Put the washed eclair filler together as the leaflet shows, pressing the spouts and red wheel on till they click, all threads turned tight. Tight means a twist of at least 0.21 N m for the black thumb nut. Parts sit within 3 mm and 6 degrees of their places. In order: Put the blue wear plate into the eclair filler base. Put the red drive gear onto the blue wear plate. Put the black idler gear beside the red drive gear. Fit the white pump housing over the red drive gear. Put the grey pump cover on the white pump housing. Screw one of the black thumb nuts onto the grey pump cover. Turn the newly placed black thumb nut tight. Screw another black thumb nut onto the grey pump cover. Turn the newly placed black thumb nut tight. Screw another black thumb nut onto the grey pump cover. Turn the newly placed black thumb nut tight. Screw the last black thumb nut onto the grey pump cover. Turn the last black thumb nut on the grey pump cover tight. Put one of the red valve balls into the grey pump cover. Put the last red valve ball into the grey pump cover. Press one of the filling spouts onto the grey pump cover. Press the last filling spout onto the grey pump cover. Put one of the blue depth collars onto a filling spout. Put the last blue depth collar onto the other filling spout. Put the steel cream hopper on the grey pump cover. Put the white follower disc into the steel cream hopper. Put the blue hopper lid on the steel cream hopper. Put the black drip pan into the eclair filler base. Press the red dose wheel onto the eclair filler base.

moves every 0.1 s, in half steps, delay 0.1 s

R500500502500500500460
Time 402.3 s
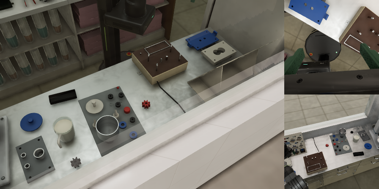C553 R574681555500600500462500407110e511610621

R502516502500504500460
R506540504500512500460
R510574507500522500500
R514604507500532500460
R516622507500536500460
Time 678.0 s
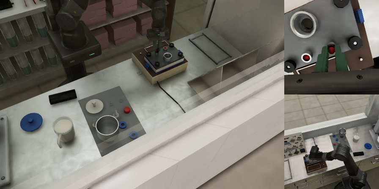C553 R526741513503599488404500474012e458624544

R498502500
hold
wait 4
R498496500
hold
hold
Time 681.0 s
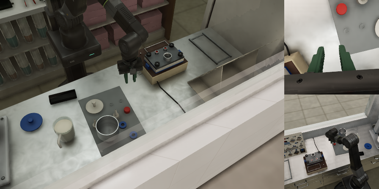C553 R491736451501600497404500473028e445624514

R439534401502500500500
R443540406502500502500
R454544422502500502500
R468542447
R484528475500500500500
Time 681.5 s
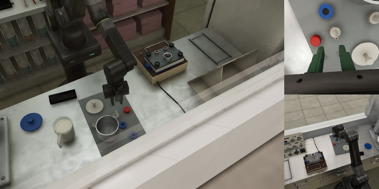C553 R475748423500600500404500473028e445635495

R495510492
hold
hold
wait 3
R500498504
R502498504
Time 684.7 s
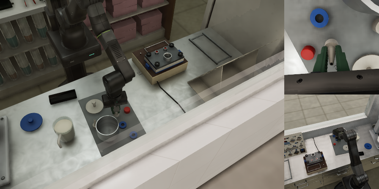C553 R475759422500600500404500473014e447641489

R548414578
R560430591
R563440597
R565448599
R567456603
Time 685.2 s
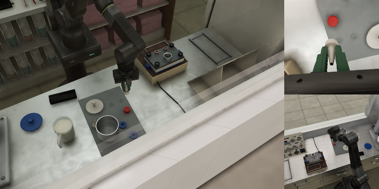C553 R488737443500600500404500473014e446627508

R566462605
R566466605
R568470605
R568476607
R570480607
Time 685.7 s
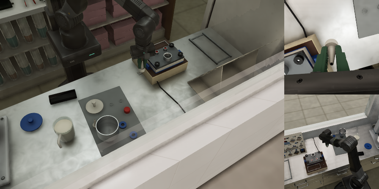C553 R507727471500600500404500473014e448622525

R570484607
R570490607
R568498609
R568508607
R565518603
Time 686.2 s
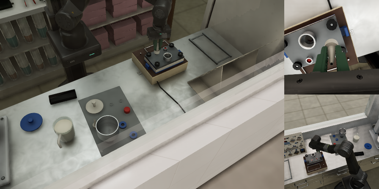C553 R527724501500600500404500473014e454622538

R554532584
R534544555
R516538527
R503518510
hold
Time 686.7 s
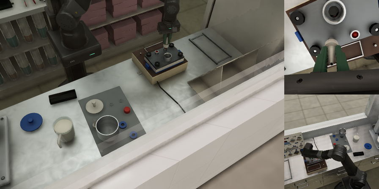C553 R539733520500600500404500473014e463627545

hold
hold
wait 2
R496498498
hold
hold
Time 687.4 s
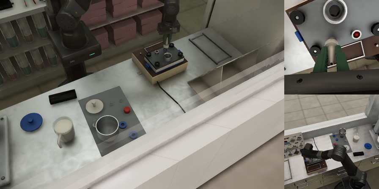C553 R539733520500600500404500473014e463627545

hold
R496502500
R496506502
R494508502
R496510502
R496510500
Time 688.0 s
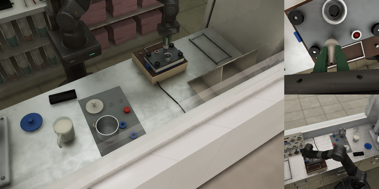C553 R539735520500600500404500473014e464627545

R498510500
R498510500
R498510502
R498510502
R498510500
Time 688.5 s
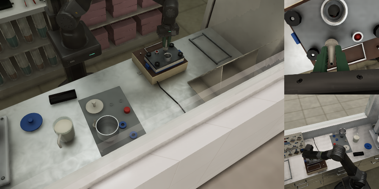C553 R539738520500600500404500473014e465628545

R498508500
R496508500
R496510500
R496514500
R498518500
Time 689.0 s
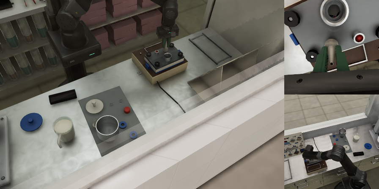C553 R539740520501600500404501473014e466629545

hold
R498516500
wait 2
R498504500
R498494500
R496492500
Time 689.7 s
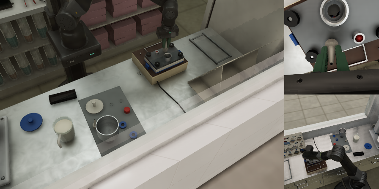C553 R539740520500600500404500473014e466629545

hold
hold
R496498500
hold
hold
hold
R498498500
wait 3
R498498500500500500514
hold
hold
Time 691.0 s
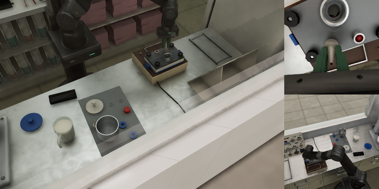C553 R539740520500600500404500473014e466629545

hold
R496492500
R496466500
R498438500
R496416500
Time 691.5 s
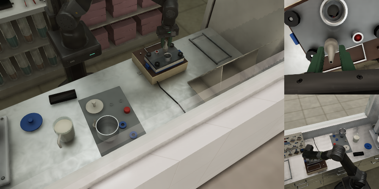C553 R539737520500600500404500473028e464628545

R489410489500498500500
R467426461498494500500
R443450430498492500500
R425474408498488500500
R417490398496486500500
